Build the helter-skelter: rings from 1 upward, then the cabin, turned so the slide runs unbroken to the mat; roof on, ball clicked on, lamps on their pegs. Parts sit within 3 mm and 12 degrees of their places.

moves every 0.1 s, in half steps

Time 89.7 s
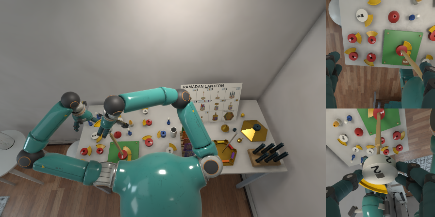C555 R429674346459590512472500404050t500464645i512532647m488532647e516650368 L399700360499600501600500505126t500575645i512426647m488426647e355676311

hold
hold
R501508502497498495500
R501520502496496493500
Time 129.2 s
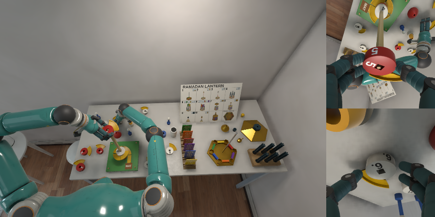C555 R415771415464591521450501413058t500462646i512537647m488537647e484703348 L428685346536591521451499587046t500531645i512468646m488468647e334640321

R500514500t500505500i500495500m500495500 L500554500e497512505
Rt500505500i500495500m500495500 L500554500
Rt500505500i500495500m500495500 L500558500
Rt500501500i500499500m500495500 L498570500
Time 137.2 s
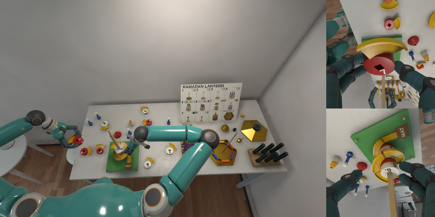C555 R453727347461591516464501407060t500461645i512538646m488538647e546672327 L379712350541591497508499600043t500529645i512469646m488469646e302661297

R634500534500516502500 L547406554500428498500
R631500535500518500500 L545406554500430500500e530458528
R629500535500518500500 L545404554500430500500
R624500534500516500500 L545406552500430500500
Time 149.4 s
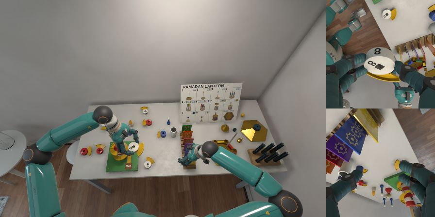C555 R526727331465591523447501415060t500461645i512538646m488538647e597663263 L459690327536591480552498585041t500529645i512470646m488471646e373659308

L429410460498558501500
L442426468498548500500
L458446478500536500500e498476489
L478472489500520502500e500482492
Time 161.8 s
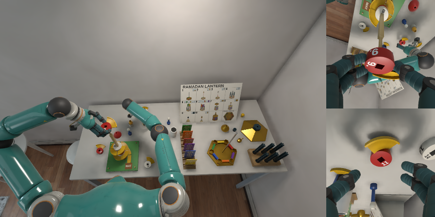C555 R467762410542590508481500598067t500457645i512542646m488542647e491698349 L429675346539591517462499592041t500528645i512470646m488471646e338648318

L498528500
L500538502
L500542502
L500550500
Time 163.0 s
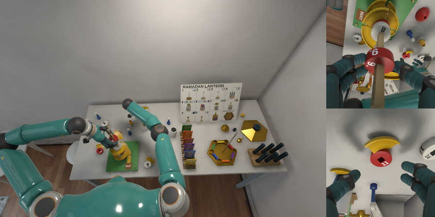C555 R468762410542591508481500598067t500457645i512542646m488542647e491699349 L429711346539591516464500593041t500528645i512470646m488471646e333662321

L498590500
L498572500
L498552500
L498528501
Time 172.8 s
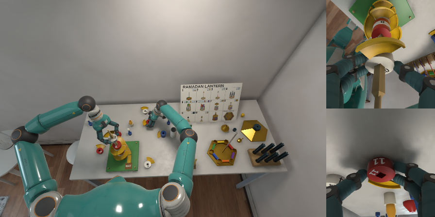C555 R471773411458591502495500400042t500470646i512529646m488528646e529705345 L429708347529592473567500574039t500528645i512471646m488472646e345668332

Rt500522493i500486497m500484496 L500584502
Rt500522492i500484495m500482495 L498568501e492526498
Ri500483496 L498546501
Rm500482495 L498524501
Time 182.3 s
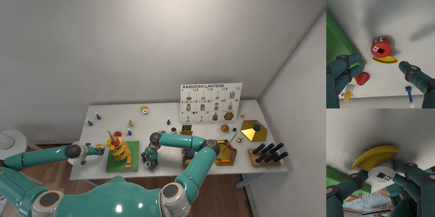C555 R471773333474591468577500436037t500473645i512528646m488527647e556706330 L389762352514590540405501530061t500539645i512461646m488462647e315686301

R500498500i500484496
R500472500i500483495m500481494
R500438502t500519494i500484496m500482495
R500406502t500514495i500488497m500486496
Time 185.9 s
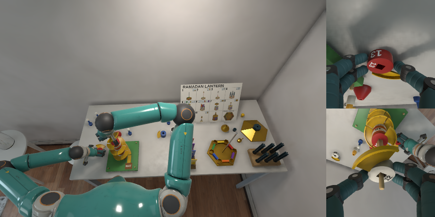C555 R430689347476592530420499440036t500473645i512527646m488526647e517642341 L389773354517590539407502538041t500530645i512471646m488472647e316692301

R500556500 Lt500496501m500505500
R500562498t500516495i500488497m500486496 Lt500501501i500504501m500505500
R500570498t500519494i500486496m500484495 L498502500t500501500i500504500m500500499
R500578498t500521493i500485496m500483495 Li500505500
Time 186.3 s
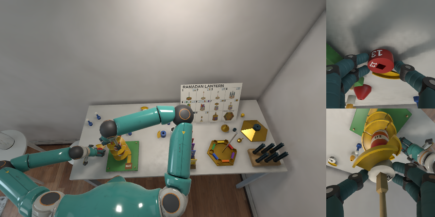C555 R430703347476592531420499440036t500473645i512526646m488526647e516649344 L390772354518590539407502538040t500530646i512473647m488474647e316692301

R500570498t500522492i500484495m500482494 Li500506500m500499500
R500552498e498520508
R500528498 Lt500496499i500503499m500502500
Lt500487497i500508498m500509498
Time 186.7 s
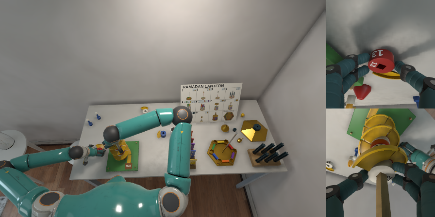C555 R429712347476592531420499440036t500473645i512526646m488526647e516653346 L389772354518590539407502538039t500530645i512474647m488474647e316692301

Lt500479494i500514496m500515496
Lt500478493i500517495m500516495
Rt500518494i500488497m500486496 L498498500t500478493i500519495m500516495
R501502496t500507498i500495499m500495499 L498474500i500519494m500517495
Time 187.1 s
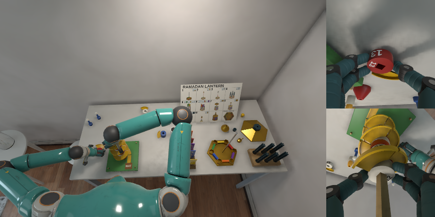C555 R429712347476592530420499440036t500473645i512526646m488526647e516654346 L389772354517591539407502537035t500527645i512475647m488476646e316692301

Rt500499500i500501500m500501500 L500440500t500481494i500517495m500515496
Rt500498500i500502500m500502500 L502408500t500485496i500514496m500511497
R500500498t500497500i500503500m500503500 L502392499500502500500e493432486
Rt500497500i500504500m500504500 L506382499500510500500t500484495m500512497e497426485
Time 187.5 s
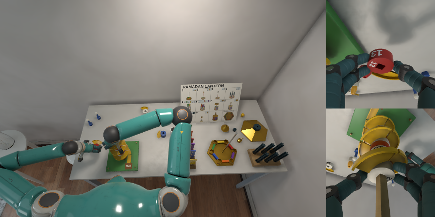C555 R430712347476592530420499440042t500470645i512529646m488529647e516654346 L389752354517590539408501539035t500528645i512475647m488476646e314681299

R500492500t500490500i500510501m500511500 L513378499500518500500t500482494i500516495m500514496e498430481
R507468489i500508501m500509500 L519376496500526500500t500479493i500518494m500515495
R518442477t500493500 L521376497500530500500t500478492m500516495
R547444466500502500500i500503500 L524380495500534500500
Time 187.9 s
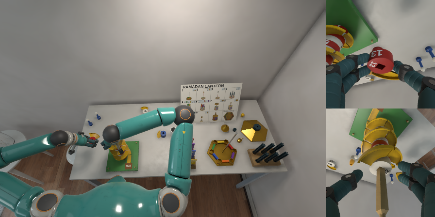C555 R432704343476592531420499440059t500461645i512536647m488538647e518650344 L393726353524590536417500556035t500527645i512475646m488476646e314668295

R574462464502504500500 L526378496500536500500
R597506488502508500500 L528378496498536500500
R608548520500512500500 L528376496498536500500
R603572551500514500500e607550472 L530378497500536500500e524470530
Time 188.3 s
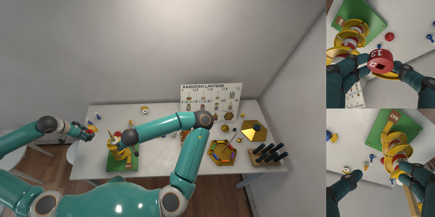C555 R453708343477592533416499446060t500461645i512538646m488538647e537651339 L398700353532590529435499576035t500527645i512475646m488476646e316662296

R587574574502512500500e594552469 L532380495500536500500e527468535
R564570595502510500500e565554478 L547388491500534500500
R541564613502510500500e532550493 L569402488500530500500
R522560624502510499500e506542510 L592434485498522500500
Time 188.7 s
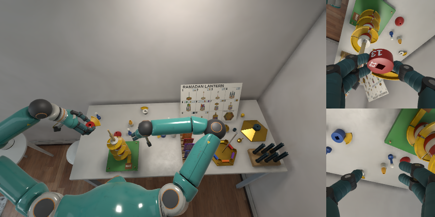C555 R466723365480591536412499453060t500461645i512538646m488538647e551662334 L410677350537591521454499589035t500527645i512475646m488476646e325655307

R508556629502508500500 L603466481498514500500t500481494i500517495m500514496
R498552631502506500500 L593488481t500483495i500515496m500513497
R491548632502506500500 L570502484t500485495i500514496m500511497
R487546633502506500500 L539504491t500485496
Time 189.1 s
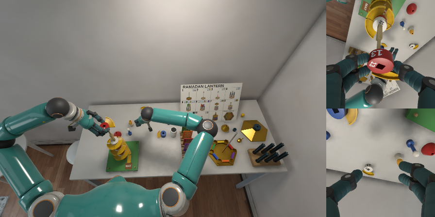C555 R467734393482591537410500457060t500461645i512538646m488538647e546671340 L428675346538591518458499591035t500527645i512475647m488476646e337650319

R485546632504506501500e438536537
R484548634504506501500e428536536
R483550632504506501500e418542534
R484562618502506500500e411552528
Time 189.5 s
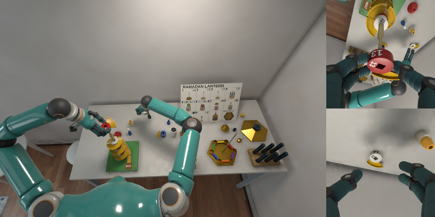C555 R465745421484591538408500461060t500461645i512538646m488538647e531680348 L429675346538591519458499591035t500528645i512475646m488476646e338650320

R485576599502504500500e409560521 L500502500
R488580569e423558512
R489572536502502500500
R490542516
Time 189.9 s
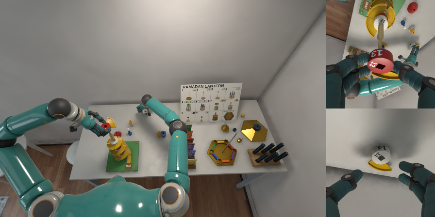C555 R463761433485591538407500463060t500461645i512538646m488538647e515692351 L429675346538591519458499591035t500528645i512475646m488476646e338650320

R493518504
hold
hold
hold
hold
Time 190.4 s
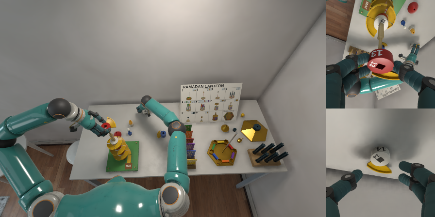C555 R463762433484591539407500463060t500461645i512538646m488538647e514693351 L429675346538591519458499591035t500528645i512475646m488476646e338650320

R499518504t500505500i500495500m500495500 L500508498498498501500
R498536508 L500518498495496503500
R496544507500498500500t500505500i500495500m500495500 L500530500495496503500
R499538506t500505500i500495500m500495500 L500536500
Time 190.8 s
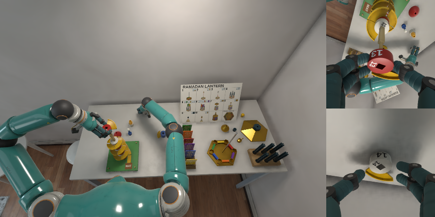C555 R462769435484591539408500462051t500466645i512533647m488534647e510697350 L429680346536592517456501590035t500528645i512475646m488476646e339651321

R500530502t500505500i500495500m500494500 L500544500
R500522500t500505500i500495500 L500548500
R500512500t500505500i500495500m500494500 L500552500
Rt500505500i500495500m500494500 L500550500
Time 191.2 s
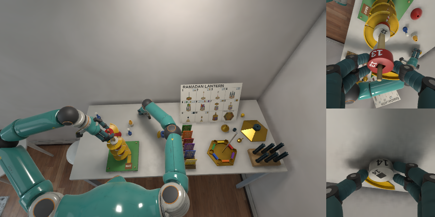C555 R462773435484591539408500462040t500471645i512528647m488527647e508701350 L429690346536592517456501590035t500528645i512475646m488476646e337655321

Rt500505500i500495500m500494500 L500548500
Rt500501500i500495500m500498500 L498548500
Ri500499500m500498499 L498544500t500482495i500515496m500512497
Rt500509498i500494499m500492498 L498540500t500480493i500517495m500514496
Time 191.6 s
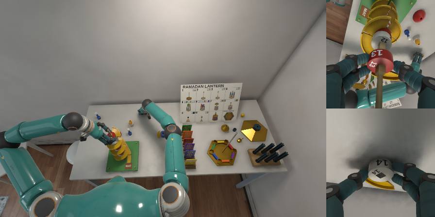C555 R462773435484591539408500462037t500472646i512526647m488526647e508701350 L429700346537591517456501590035t500527645i512475646m488476646e335660322

Rt500518495i500489497m500486496 L496538499t500478492i500519494m500516495
Rt500524491i500484495m500482494 L496534499
Rt500522492i500484495 L496532499e496510499
Rt500519493 L498528500e496506499
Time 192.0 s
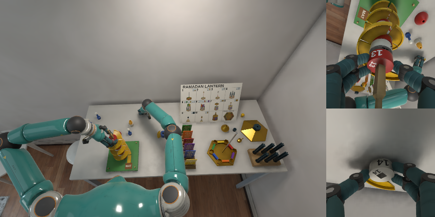C555 R462773435484591539407500462033t500475645i512525646m488525647e508701350 L429707346537591517456501590035t500527645i512475646m488476646e334663322

Rt500516495i500487497m500485496 L498516500
Rt500518494i500485496m500483495
Rt500520492i500484495m500481494
Rt500519493i500485496m500483495
R500496500t500515495i500488497m500486496 L496502499t500484495i500514496m500512497
R500466500 Lt500495499i500505499m500504499
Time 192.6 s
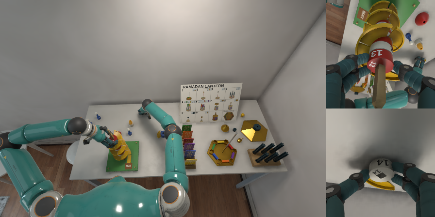C555 R463773435484591539407500462033t500475645i512525646m488525647e509701350 L429708346537591517456501590035t500527645i512475646m488476646e334663322

R500428500e523452506 L498502500t500501500i500499500m500499500
R499394498t500516495i500487497m500485496 L498500500t500502500i500498500m500498500
R495382488500498500500t500515495m500486496 Lt500503500i500497500m500497500
R489378469500492500500 L498498501t500504500i500496500m500496500
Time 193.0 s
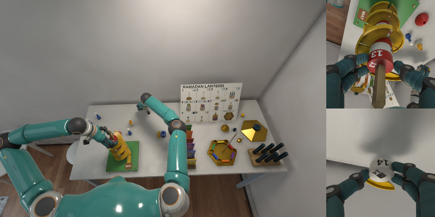C555 R462753434484590540408500462033t500475645i512525647m488525647e515689351 L429708345537591517456501590040t500530645i512472647m488473647e334663322

R482380446500486500500t500516495i500487496m500485496 L498490500t500506500i500494500m500493500
R474388428500480500500t500519493i500485495m500483495e550430489 L487464493t500504500m500493500
R470394417500478500500t500521493i500484495m500482495e543432485 L471440485t500502500i500497500m500496500
R470396411498478500500t500522492i500483495m500481494e537436482 L440436469
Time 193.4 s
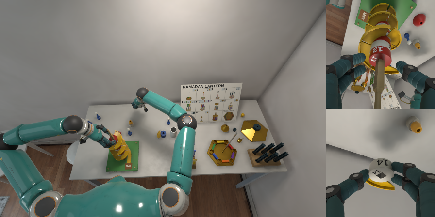C555 R457728420479590538413501450033t500475645i512525646m488525647e526674349 L426701344537592517456501590050t500534645i512467647m488466647e332660319

R468394412498476501500 L408446453500498500500
R468400412498476500500 L388468444500488500500
R468394412498478500500 L384484444502478499500
R468396412498478500500 L404496454504476499500
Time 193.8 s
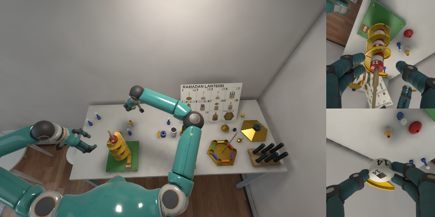C555 R450706401473590534423501436033t500475645i512525646m488525647e530662345 L404693334536591521448500586050t500534645i512467647m488466647e316657292

R468396412498476500500e500446484 L430500467504478499500
R468398412498476500500e494442482 L463502483500488500500
R468402410498478500500
R464414403500480500500
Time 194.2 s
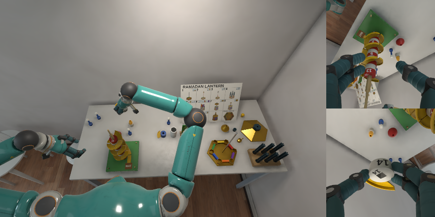C555 R443684381468590529434501424033t500475645i512525646m488525647e530651342 L394694330534590526440499580050t500534645i512467647m488466647e312656275

R460430392500482500500
R458454383498488500500
R457476381498492500500t500520493i500485495m500483495e477460486
R464496401t500517494i500486496m500485496
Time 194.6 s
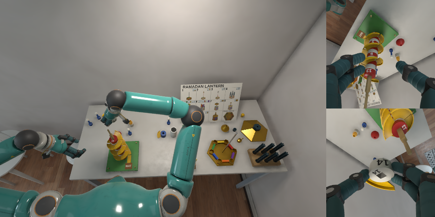C555 R433673357465590525442501418033t500475645i512525646m488525647e525642339 L394694330533591526440499580050t500534645i512467647m488466647e312656276

R474504428t500520493i500485495m500483495
R486506462t500518494i500486496m500484495
R495502488t500515495i500488496m500486496
hold
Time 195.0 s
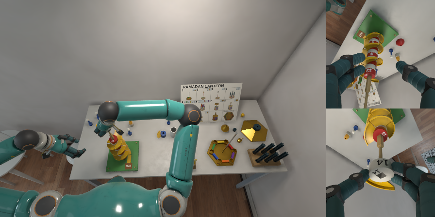C555 R430673347465590525443501418033t500475645i512525646m488525647e522639338 L394694330533591526440499580050t500534645i512467647m488466647e312656276

hold
R502508500498494501500i500488497
R502518499496490499500
R502526500498492500500
